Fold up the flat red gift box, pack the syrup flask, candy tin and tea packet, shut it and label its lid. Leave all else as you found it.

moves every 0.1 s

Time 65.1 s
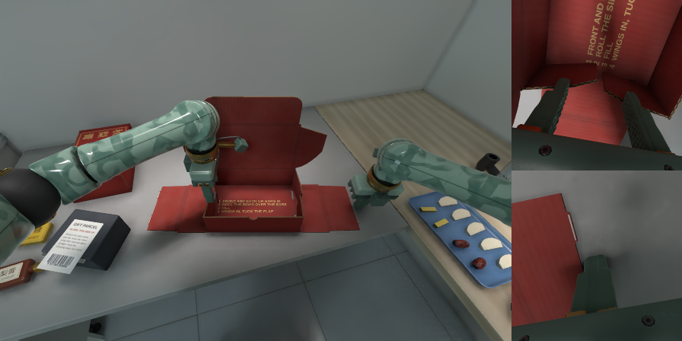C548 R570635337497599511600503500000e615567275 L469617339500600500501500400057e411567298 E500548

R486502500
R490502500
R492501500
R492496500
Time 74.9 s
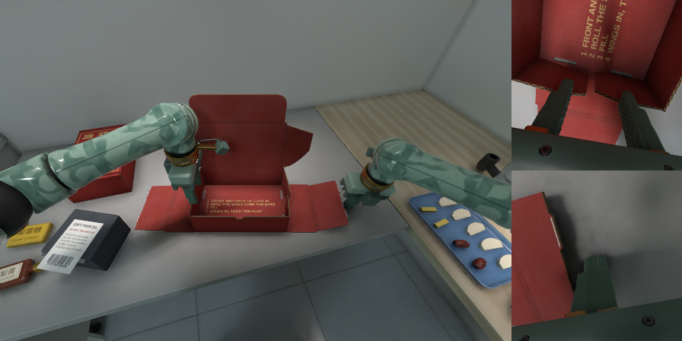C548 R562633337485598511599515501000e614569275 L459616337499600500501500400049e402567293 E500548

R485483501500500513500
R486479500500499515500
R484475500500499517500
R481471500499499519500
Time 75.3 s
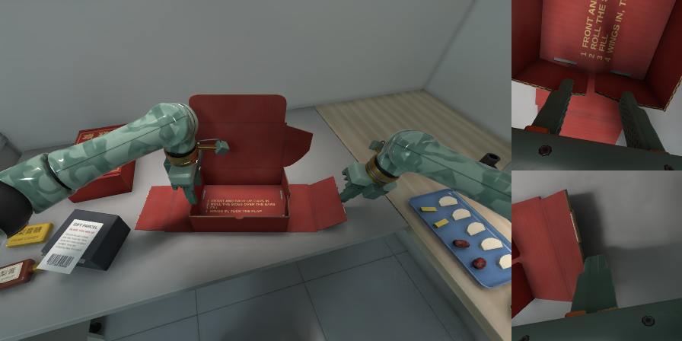C548 R555624337464593510593536502000e616567272 L459617337499600500501500400049e402567293 E500548

R478470501499499519500
R472469501500499517500
R470471501500499514500
R481481501500499508500
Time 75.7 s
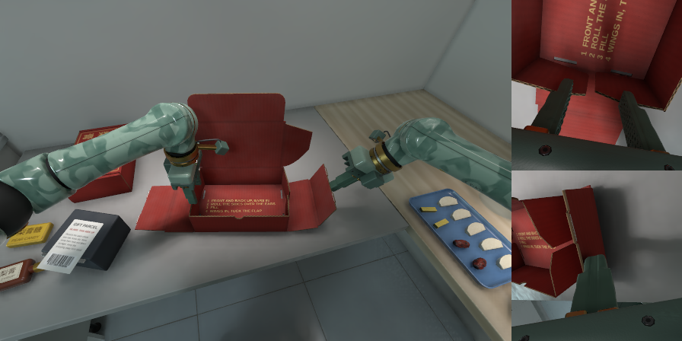C548 R544611337442581509581558503000e617567273 L458616337499600501501501400050e402567293 E500548

R493493501
R499499500500500501500
hold
hold
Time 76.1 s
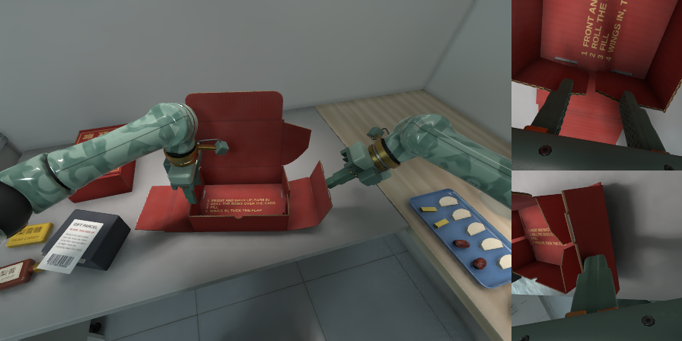C548 R543609337440579509580560503000e617567273 L458616337499600501500501400050e402567293 E500548

R483491503500499501500 L501507498
R468483505
R460484504500499501500
R461491501500500501521
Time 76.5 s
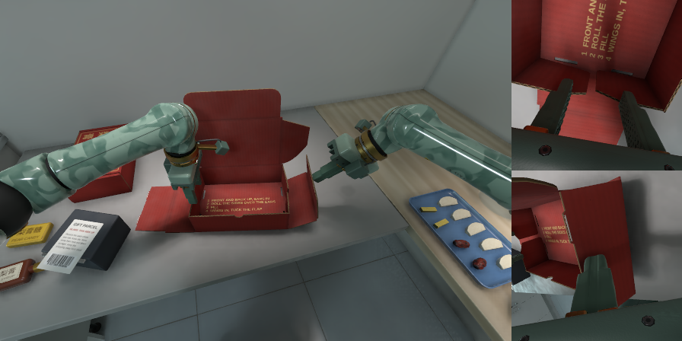C548 R534605338439579508579561504000e612567279 L459616337499600501501501400050e402567293 E500548

R465499500500500500500
R471506500500500498540
R477513500500500496500
R483519501500500495527
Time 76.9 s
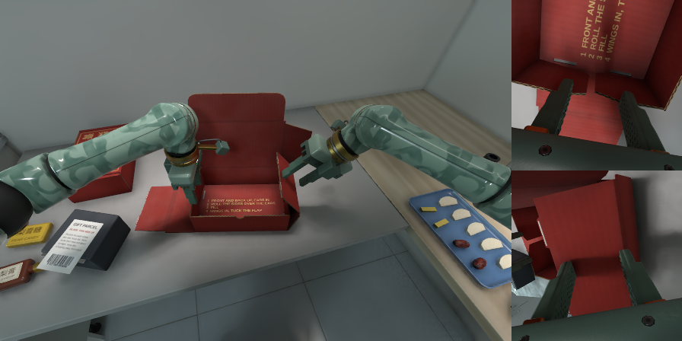C548 R519606338441580508581559504049e604569285 L459616337500600500500500400050e402567293 E500548

R487524500501501492500 L499507499
R490525500501501488514
R491522499500501485500
R492516499500501483488
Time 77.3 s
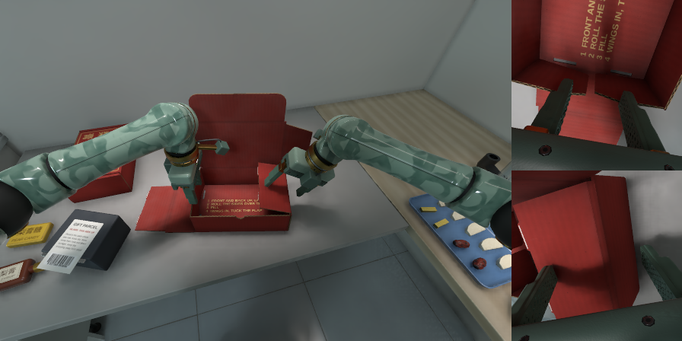C548 R515616338455589509589545503089e597570289 L459616337500600500500500400050e402567293 E500548

R492510499501501482500
R494508500501501482466
R497509500500501482500
R499509500500500483500
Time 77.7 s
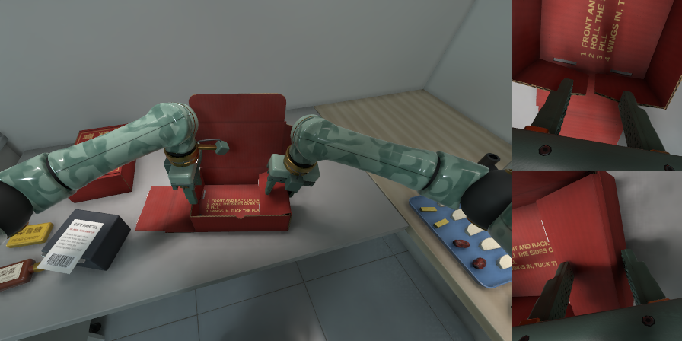C548 R513620338477597511597523502052e587566297 L459616337499600500500500400050e402567293 E500548

R498507500500500490500
hold
R499502500500500500500
hold
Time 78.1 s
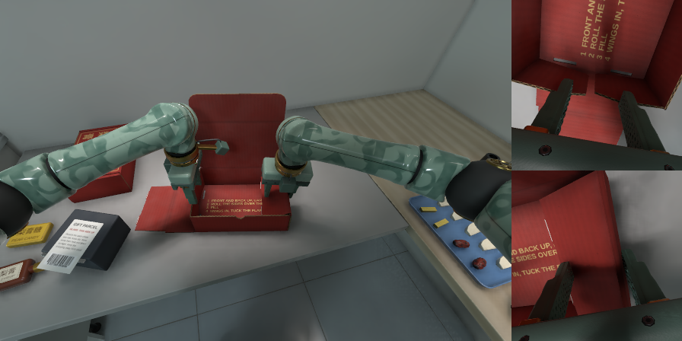C548 R513622338490599511599510502052e582564299 L459616337499600500500500400050e402567293 E500548

hold
R500508507509500498500
R502516515518501495490
R503519518522502494500
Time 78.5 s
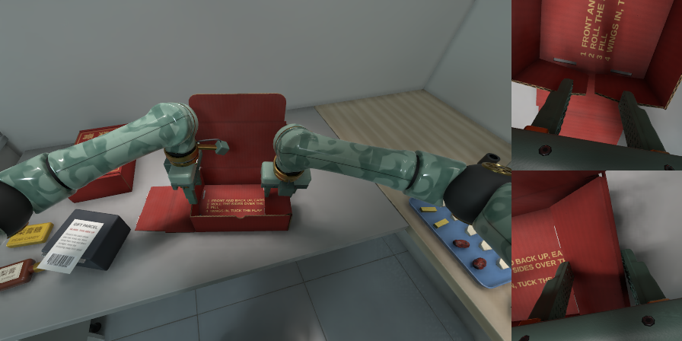C548 R513625341494597524600506502051e582567298 L459616337500600500500500400050e402567293 E500548

R502517517521501494500
R501511511514500497500
R501504504505500499500
R505500501501501499500
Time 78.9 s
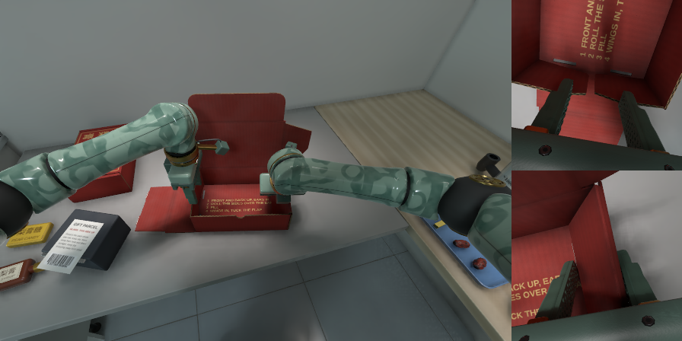C548 R514630346499590543600500502043e582571297 L459616337499600500500500400050e402567293 E500548

R508500500500501498490
R509500500500501497460
R506499501500500498460
R502500500500500499490
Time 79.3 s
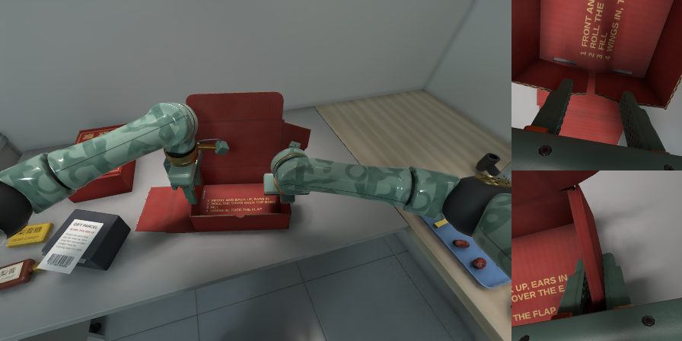C548 R517629346501590543600498501011e583570296 L458616337499600500500500400050e401567293 E500548

R498501500500501499494
R499500500500501499493
R499500500500501499494
R498501500500501499495
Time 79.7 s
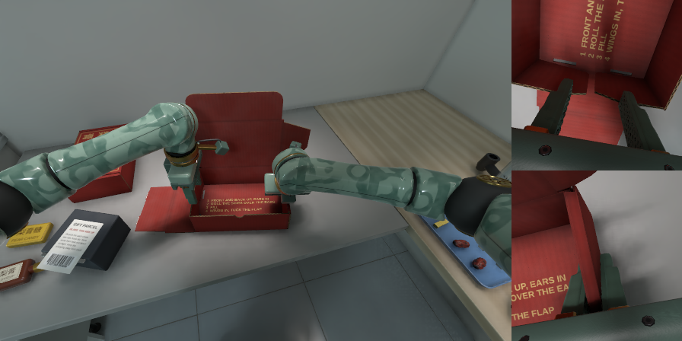C548 R517629346501590543600498501010e583570296 L458616337499600500500500400050e402567293 E500548

R498501500500501499495
R498501500500501499495
hold
hold
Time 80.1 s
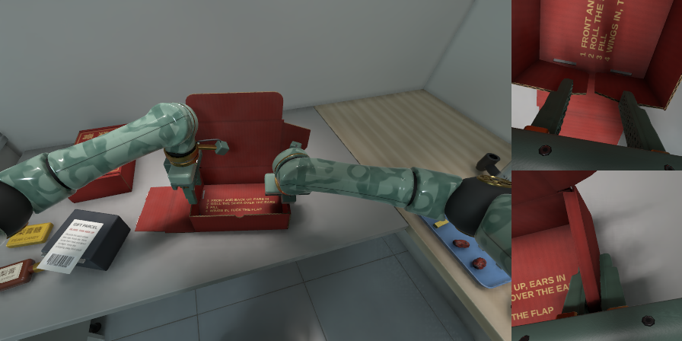C548 R517630346501590543600498502009e584570296 L458616337499600500500500400050e402567293 E500548

R496504500
R495507500500501498507
R496509500500502497500
R497510500500502496500
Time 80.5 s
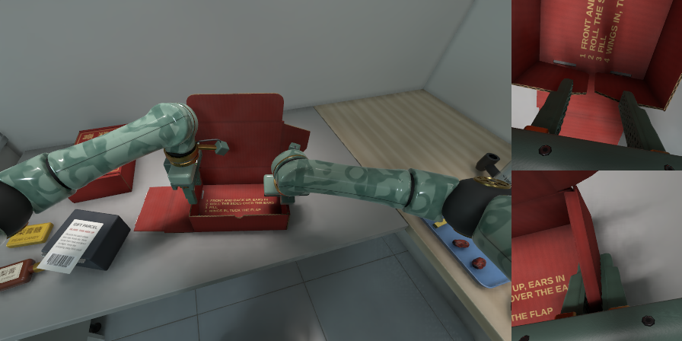C548 R517631346501590543600498501010e583571296 L458617337499600500500500400050e402567294 E500548

R498512500500502494500
R498513500499502493500
R498513500499502493500
R498512500500502495500
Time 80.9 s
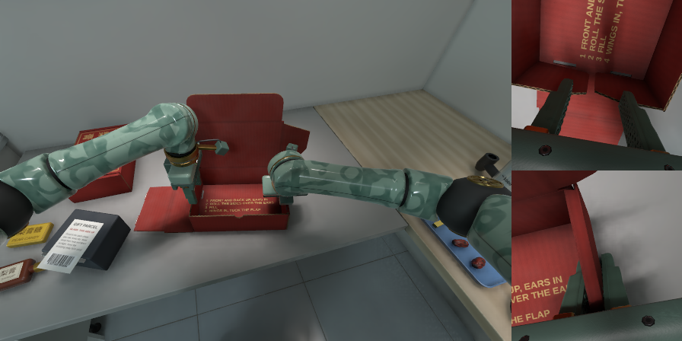C548 R517631346505590543600494501013e581571297 L458617338499600501500501400050e402567294 E500548

hold
hold
R497514500500503495510
R497515500500503494500
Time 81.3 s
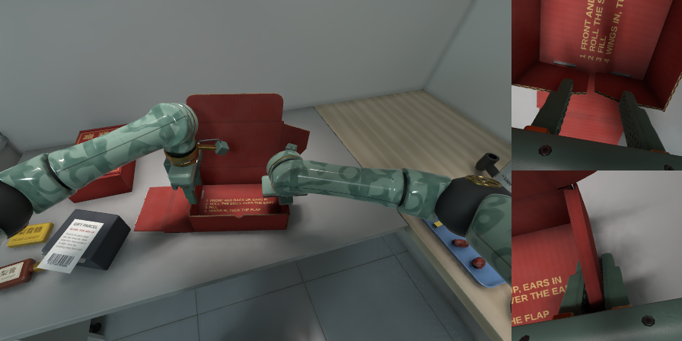C548 R517631346505590543600494501013e580571297 L458616338499600501500501400050e401567294 E500548

R499516500500503491500
R500514501501503490500
hold
R500514501502503495500
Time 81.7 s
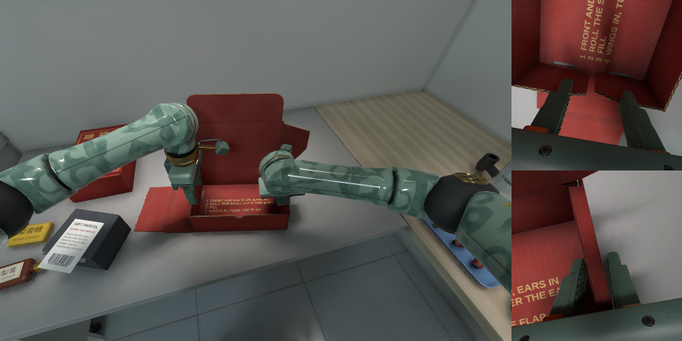C548 R517632346513590541599486500025e577571299 L459617337499600500500500400050e402567294 E500548

hold
hold
R499514501
R499515501
R499516501
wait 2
R498513501502502500500 L494492500500491499500
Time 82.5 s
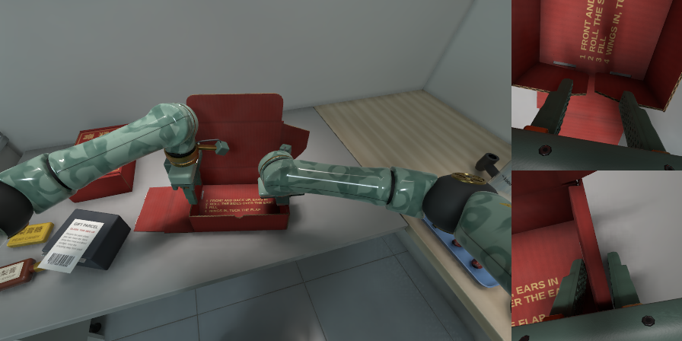C548 R517632346514590541599485500024e576571299 L459617338499600501500501400050e402567294 E500548

R497511502502501502492 L488479501500481498495
R497509502503500503500 L483480502501474498500
R497507502503500504490 L481492502501469498486e484494491
R497505501503499504490 L481499502501467497500
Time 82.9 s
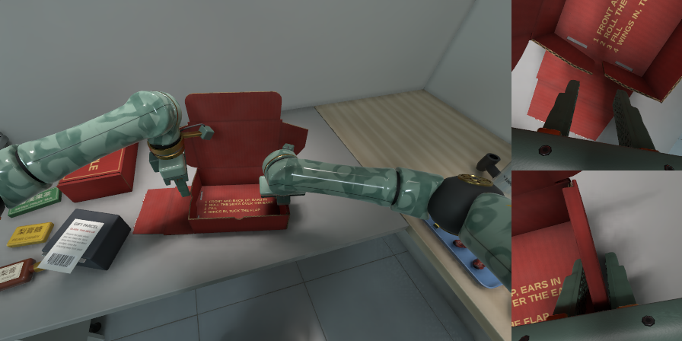C548 R516632346507591540600492500019e579571297 L452610337502600502536501407037e395562291 E500548

R498504501503498503491 L481500502501467497492
R498504501503499502492 L481500501501467498500
R499504501503500500492 L481500501501466498493
L481500501501467498500
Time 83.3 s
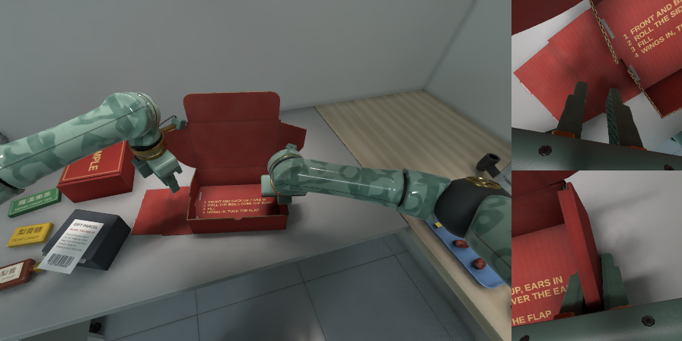C548 R515632346502591541600497502012e581572296 L444610337504600505577500436022e388561287 E500548

L481500500501467498492
L481501500501467498500
R501505501503501498496 L478502501501467498494
R501505501503501498504 L470506501501471498500
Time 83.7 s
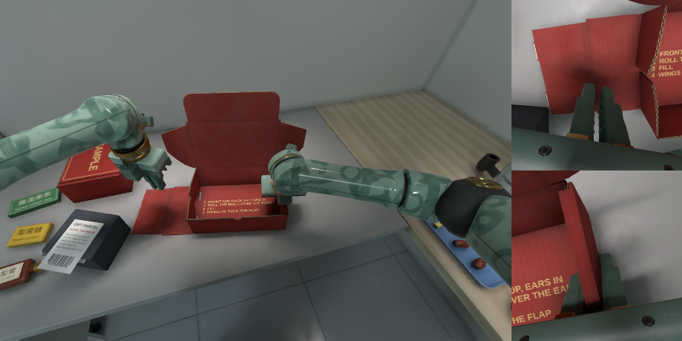C548 R515632346501591541600498503011e581572296 L435610338504600509598498480007e382558282 E500548

L461513500501477499493
L453522499501487499500
L451529498
L464539498500499500500
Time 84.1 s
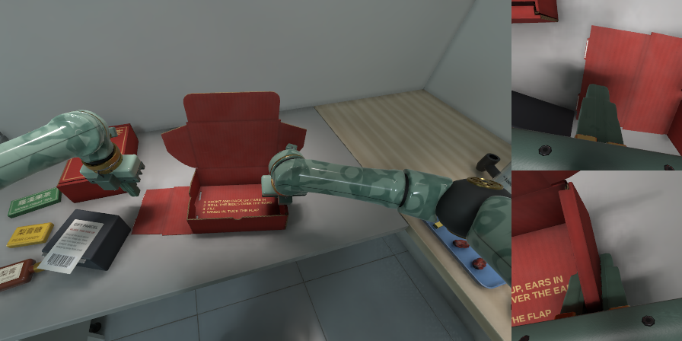C548 R516632346501591541600498503011e581572296 L417619337504599511600496502000e375559272 E500548

L483544499
L494538500
L499527500
L501514500
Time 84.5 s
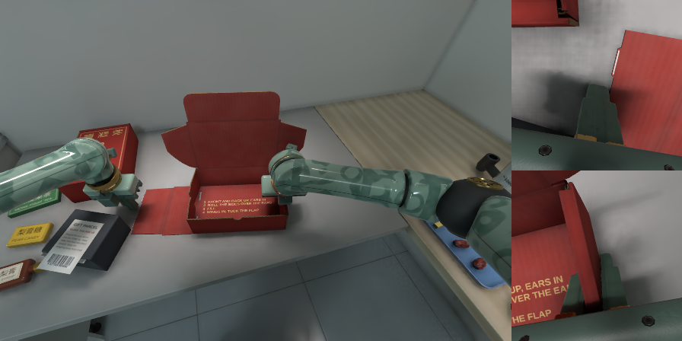C548 R515632346501591541600498503011e581572296 L412635337503599510600496503000e376565270 E500548

hold
R501505501
hold
L501504499
L502503497500499500500
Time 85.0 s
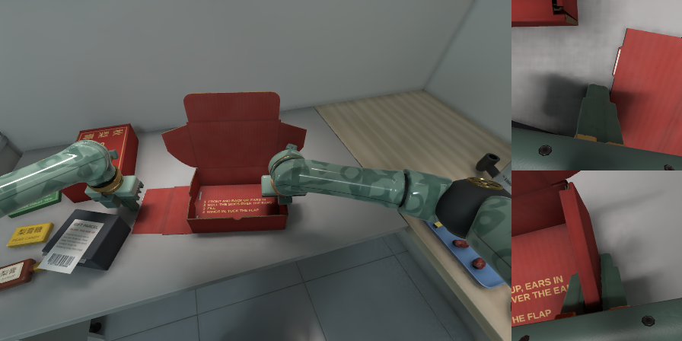C548 R515632346501591541600498503010e581572296 L412635337503599511600497503000e376565270 E500548

L503503496499498500500
L507503495
L510503496
hold
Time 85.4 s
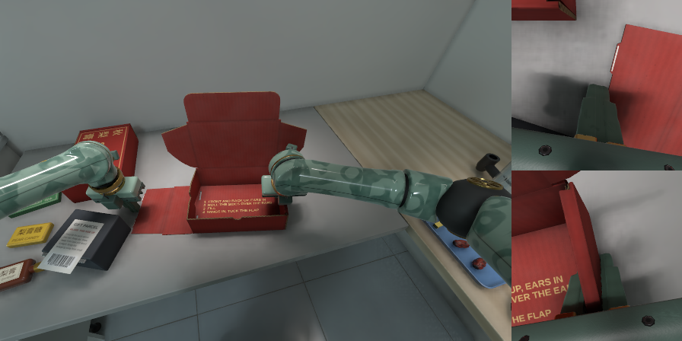C548 R516632346501591541600498503010e582572296 L413635336502599511600498505000e376565270 E500548

L506502499
L506498499
L507493499
L508488500500500498500
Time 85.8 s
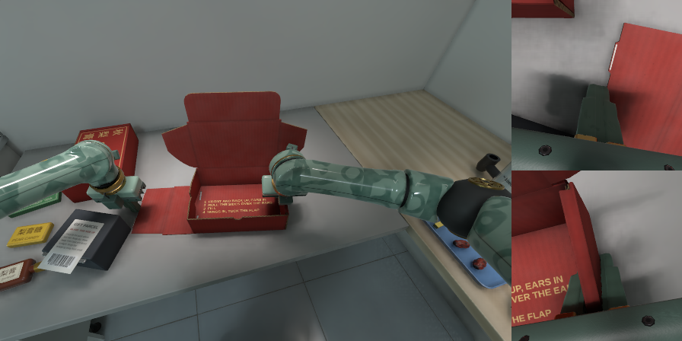C548 R516632346500591541600498503010e582572296 L413634336501599510600498505000e376565270 E500548

R501505501502502497500 L510485500500500497500
L512484500500501496500
L514483501
L516483501500501497500
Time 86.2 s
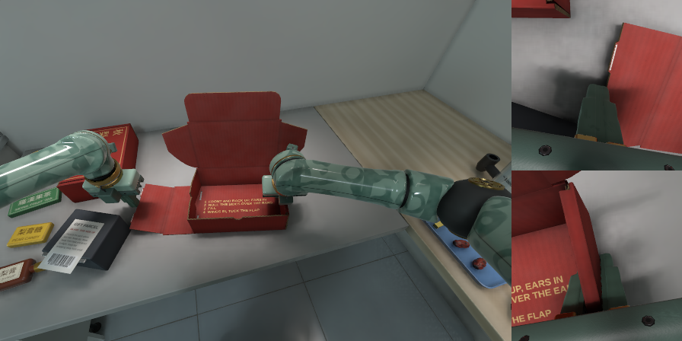C548 R516632346501591541600498503011e582572296 L415627336503599511600496505000e375562271 E500548

L515485501500501497500
L503493500500501496500
L489502499500501496500
L483514498500500496500
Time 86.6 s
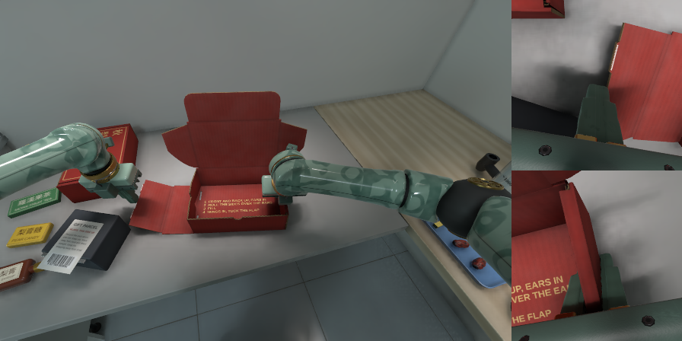C548 R516632346501591541600498503011e581572296 L415624336507599511600493504000e374561269 E500548

L485523499500500497500
L491526499
L496523500500500499500
L499514500
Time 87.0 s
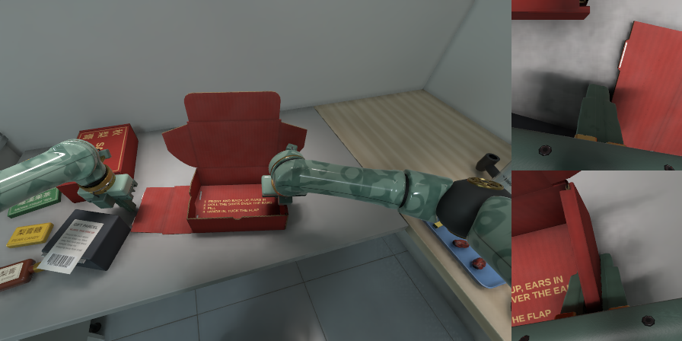C548 R516632346501591541600498502010e581572296 L411634336510599511599490504000e374564267 E500548

L500505500
hold
hold
L507500501
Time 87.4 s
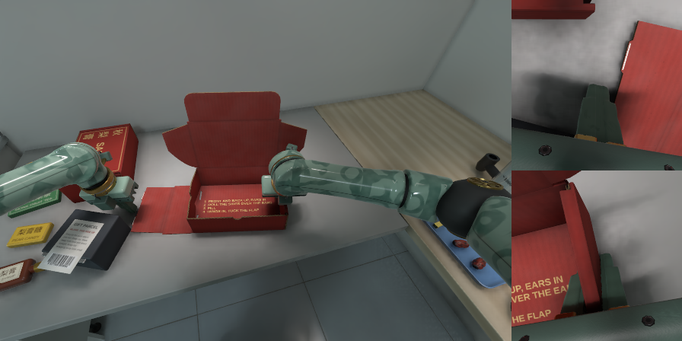C548 R516632346501591541600498502010e581572296 L411635336510599511599490504000e374565267 E500548

L512498503500501498500
L512490503500501493500
L509482502501500487500
R500505501502501497504 L512477501501501483500
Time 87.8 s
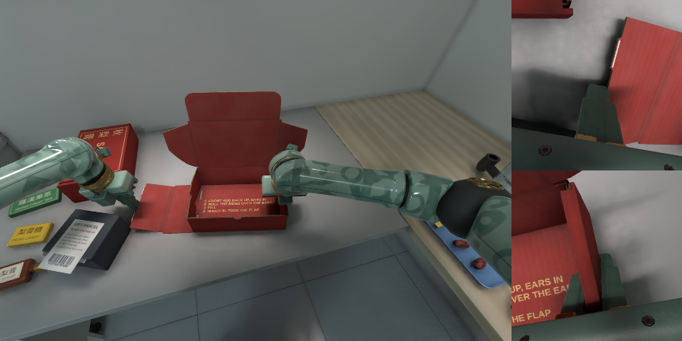C548 R516632346501591542600498502010e582572296 L415630337522597511597477504000e373564267 E500548

L514475501500502482500
L518473501500501481500
L521472502501501481500
L526470502501501482500
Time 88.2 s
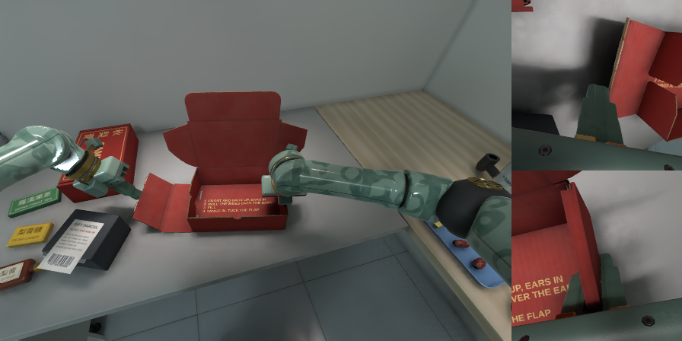C548 R516632346501591542600498502010e581572296 L422618337547588512588453502000e371562264 E500548

L530469502500501484500
L535470502500501488500
L539473502500501492500
L542479503500500495500
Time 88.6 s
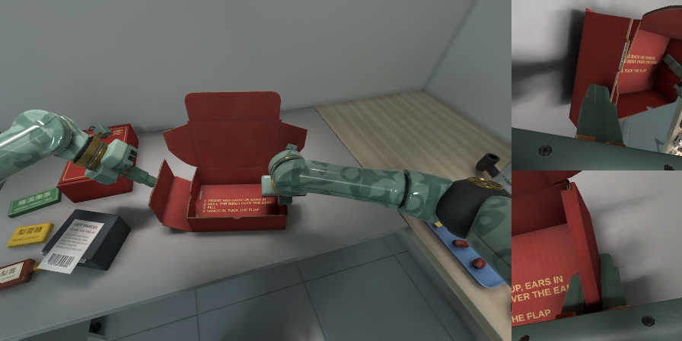C548 R516632346501591542600498502010e581572296 L437605338560579511580440501000e372561266 E500548

L542487503500500498518
L537497503500500500500
L531505503500500502534
L523513502500500503500
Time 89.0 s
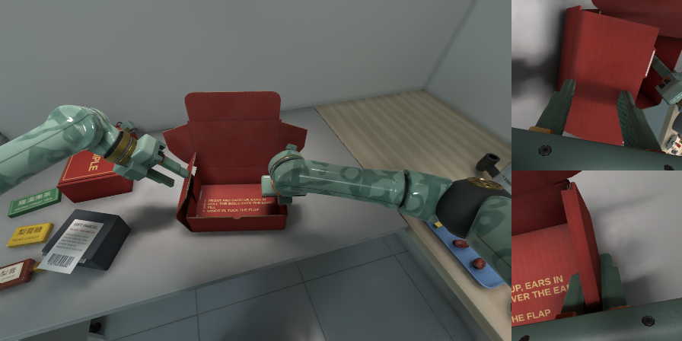C548 R516632346501591542600498502010e581572296 L451604338559580511580440501045e377563273 E500548

L518519501500500505528
L513526501500499508500
L510527501500499511516
L508523500500499515500
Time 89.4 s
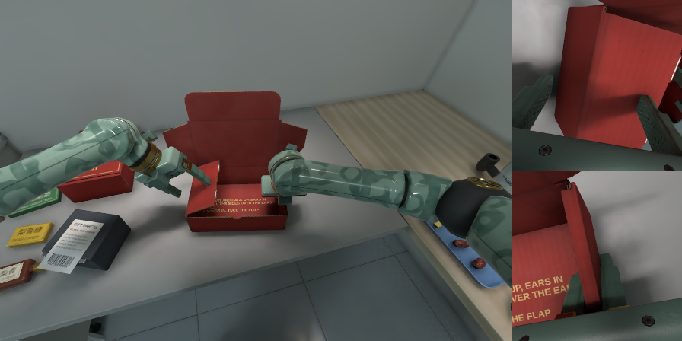C548 R516632346501591542600498502010e581572296 L458615339548587511587452502090e383567278 E500548

L507516500499500518488
L507511500499500518500
L506508500500499519464
L502509500500499519500
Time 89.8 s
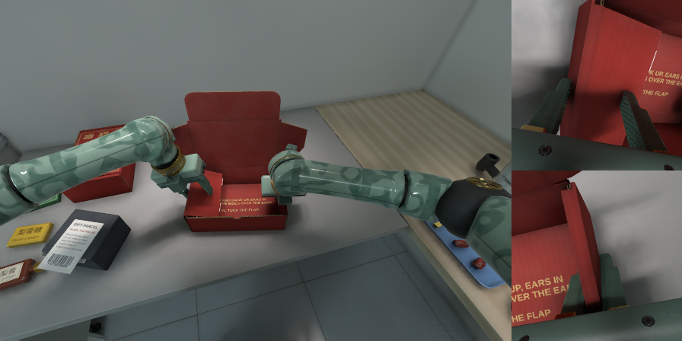C548 R516632346501591542600498502010e581572296 L461620339522597511597477503053e391566287 E500548

L500510500499499517500
L499507500499500510500
L500502500500500504500
hold
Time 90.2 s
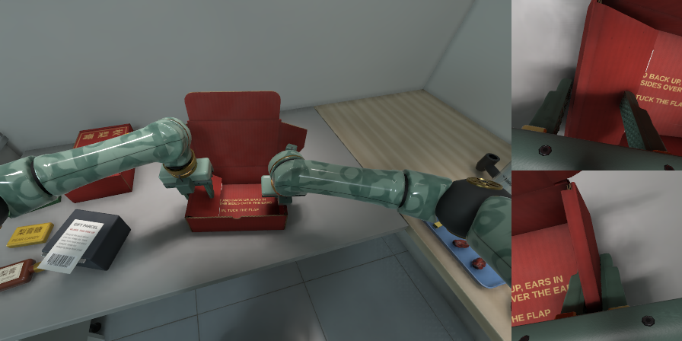C548 R516632346501591542600498502010e581572296 L461622339510599511599490504052e396564291 E500548

hold
L498509508509500503500
L496516516518500506490
L495519520522499508500
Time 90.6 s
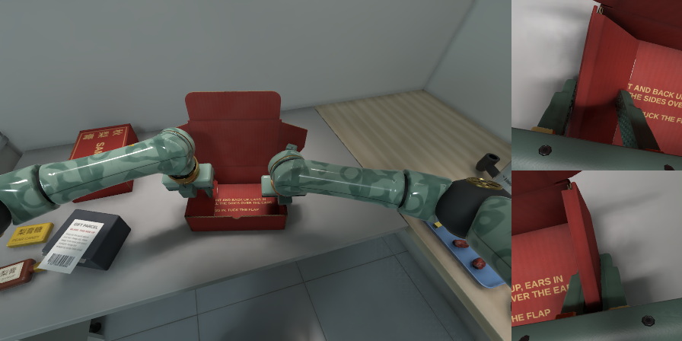C548 R516632346501591542600498502010e581572296 L460626343504596527600495503042e396567290 E500548

L496518519521499508500
L498511512513500505500
L498504504
L495501501501500501500
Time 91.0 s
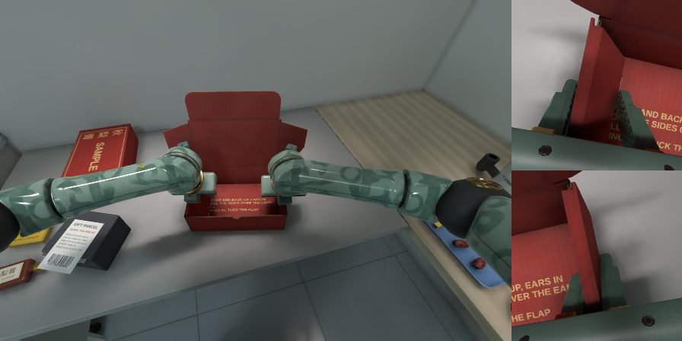C548 R515632346501591542600498502010e581572296 L459630347498591542600500503043e398571289 E500548

L491501500501499502460
L491500500500499502460
L492499501500500502471
hold
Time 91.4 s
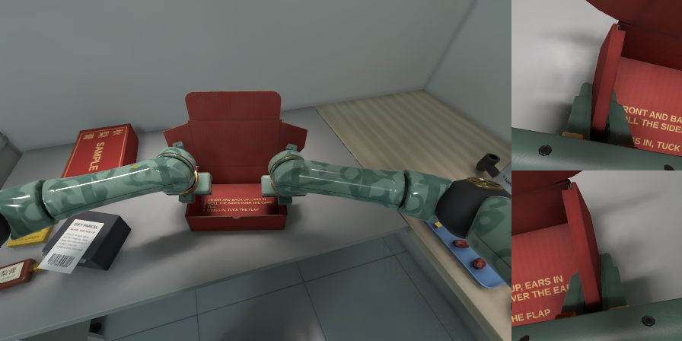C548 R516632346501591542600498502010e581572296 L456630347498591542600500503011e395570288 E500548

hold
R501505500
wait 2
L502504500
L503507500500499504507
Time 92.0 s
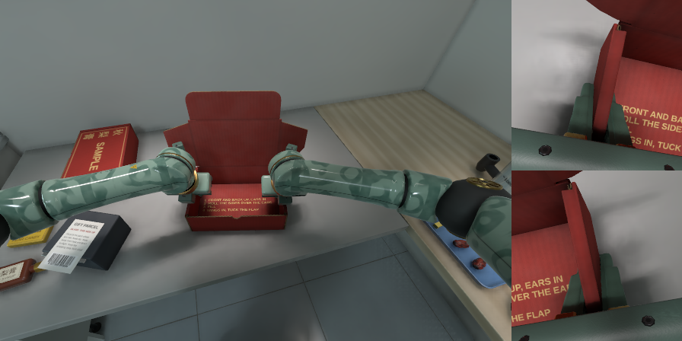C548 R516632346501591542600498502010e581572296 L456630347498591542600500503009e395571288 E500548

L503511500
L502514500499498505500
L502514500499498506500
L502512500500498508500
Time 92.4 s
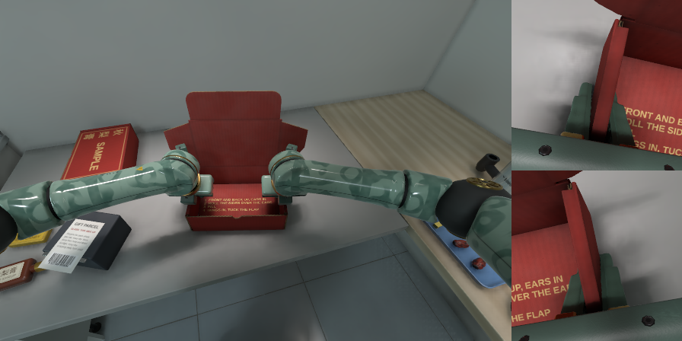C548 R516632346501591542600498502010e582572297 L456632347495591542600504503012e397571288 E500548

L502511500
L502511499500498505500
L503511499500498504504
hold
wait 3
